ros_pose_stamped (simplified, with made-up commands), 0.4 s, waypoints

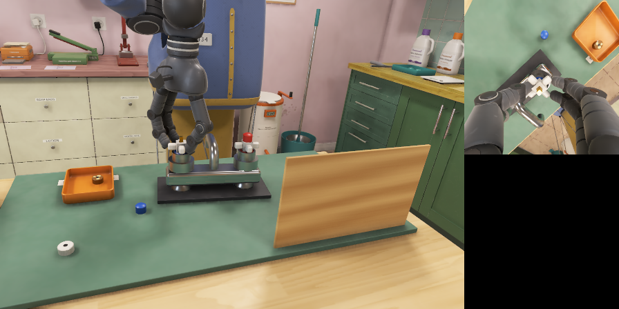R 697 -193 135, -3 -2 -100, -75 -66 4, 32, tips 0 -28 176, 15 27 178, -15 27 178. Base. Camera 1365 -271 410, -88 26 -41, 25 97 6
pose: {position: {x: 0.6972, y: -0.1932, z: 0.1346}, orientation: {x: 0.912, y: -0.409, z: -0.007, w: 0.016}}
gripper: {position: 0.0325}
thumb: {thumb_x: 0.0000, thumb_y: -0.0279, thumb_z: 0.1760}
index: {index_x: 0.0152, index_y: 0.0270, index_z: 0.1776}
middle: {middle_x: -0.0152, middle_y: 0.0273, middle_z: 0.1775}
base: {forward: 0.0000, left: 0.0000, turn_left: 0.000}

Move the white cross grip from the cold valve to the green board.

pose: {position: {x: 0.6972, y: -0.1932, z: 0.1646}, orientation: {x: 0.912, y: -0.409, z: -0.005, w: 0.016}}
gripper: {position: 0.0180}
thumb: {thumb_x: 0.0000, thumb_y: 0.0014, thumb_z: 0.1635}
index: {index_x: 0.0152, index_y: 0.0046, index_z: 0.1697}
middle: {middle_x: -0.0152, middle_y: 0.0031, middle_z: 0.1696}
base: {forward: 0.0000, left: 0.0001, turn_left: 0.000}
